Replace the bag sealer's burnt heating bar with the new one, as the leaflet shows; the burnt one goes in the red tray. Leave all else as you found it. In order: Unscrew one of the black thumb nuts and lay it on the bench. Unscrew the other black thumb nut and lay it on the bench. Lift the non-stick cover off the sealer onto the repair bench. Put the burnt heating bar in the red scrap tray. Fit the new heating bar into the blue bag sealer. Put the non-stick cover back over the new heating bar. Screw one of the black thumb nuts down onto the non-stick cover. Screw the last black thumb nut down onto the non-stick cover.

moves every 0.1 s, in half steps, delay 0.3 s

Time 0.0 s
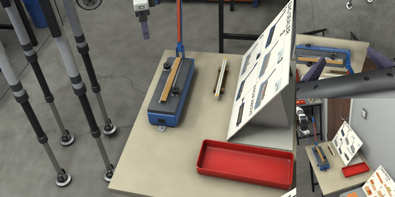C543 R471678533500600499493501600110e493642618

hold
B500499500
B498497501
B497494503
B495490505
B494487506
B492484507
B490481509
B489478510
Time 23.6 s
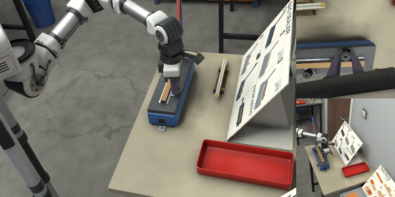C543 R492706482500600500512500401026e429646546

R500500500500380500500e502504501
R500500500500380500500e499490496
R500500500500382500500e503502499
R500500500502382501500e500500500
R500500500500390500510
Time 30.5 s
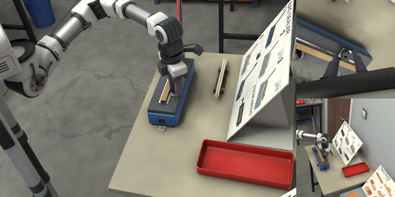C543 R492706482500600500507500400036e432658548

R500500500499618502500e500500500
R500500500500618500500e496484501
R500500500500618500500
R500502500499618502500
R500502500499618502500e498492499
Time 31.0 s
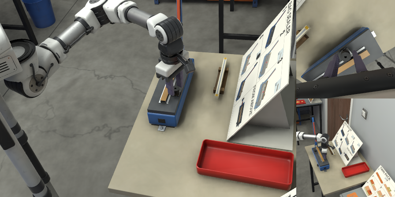C543 R492706482500600500420500440036e432661548

R500500500500610500480
R500498500500568500500
R501500498500516500500
R500500500500454500500
R500500500500406500500
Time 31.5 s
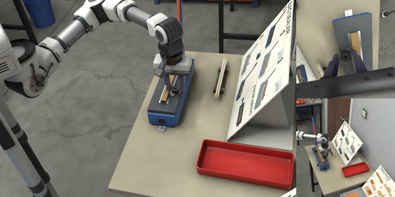C543 R492706482500600500409500541029e433662548

R500498500500386500500
R500498500501382498500
R500498500501382498500
R500498500501382498500
R500498500501382498500
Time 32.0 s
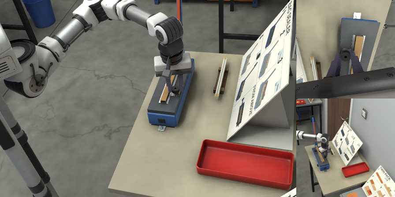C543 R492706482500600500407500465026e431657548

R500498500503382499500
R500498500502382501500
R500496500500382500500e495480496
R500496500503382499500e501496498
R500496500503382499500
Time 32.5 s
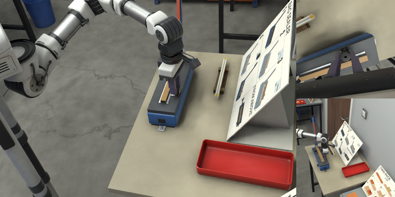C543 R492706482500600500490500400026e429648546

R500496500501382498500e500500500
R500496500500382500500e500500500
R500496500500382500500e501496498
R500496500501380498500e503500497
R500494500502382501500
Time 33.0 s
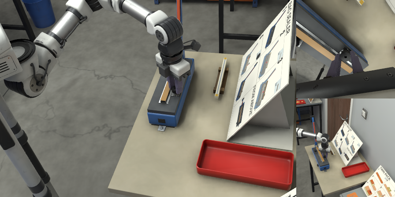C543 R492706482500600500585500447026e429647546

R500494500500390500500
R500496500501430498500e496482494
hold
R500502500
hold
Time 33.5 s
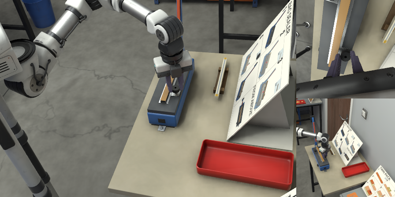C543 R492705482500600500592500540026e428643545

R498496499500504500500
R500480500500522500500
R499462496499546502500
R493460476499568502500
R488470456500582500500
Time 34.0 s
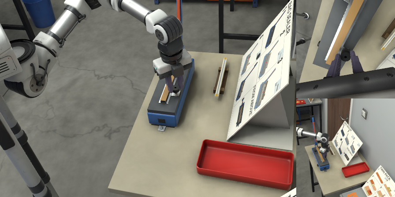C543 R492704482500600500594500534026e428644545

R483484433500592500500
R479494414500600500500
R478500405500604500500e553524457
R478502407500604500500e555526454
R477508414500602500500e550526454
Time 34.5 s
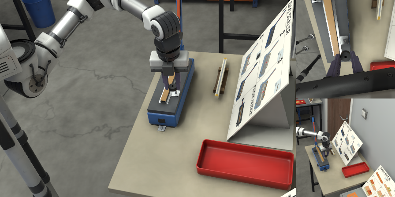C543 R489697467500600500591500458026e435645540

R480518423500602500500e545530457
R486538444499602502500e537544468
R493560466499602502500
R497578484497604501500
R498588495498602499500
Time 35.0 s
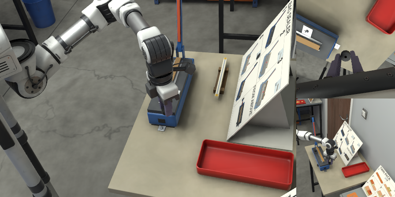C543 R484700447500600501525500403026e448654528

R500580500498586499500
R499564502500568500500
R499544502500540500500
R500526500500516500512
R500512500
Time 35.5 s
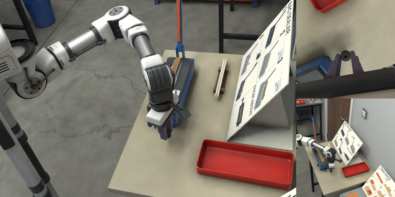C543 R483722444500600500436500423026e451669528

hold
R500502500
hold
hold
R500478500500516500500
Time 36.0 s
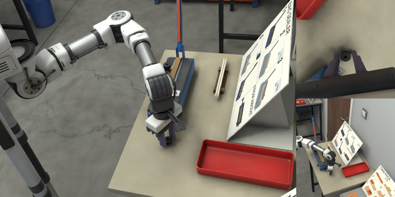C543 R483726444500600500431500428038e451670528

R500454500500534500500
R500434500500550500500
R499422502500562500500
R500418511500572500500
R501424526502580501500e483452511
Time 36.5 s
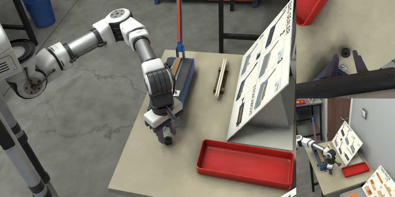C543 R483717444500600500416500445038e451667528

R504442554501586503500e465446534
R504462580499590502500e451466555
R504482597499590502500e443488565
R506496604500586500500e439494563
R505502606500584500500e436498562
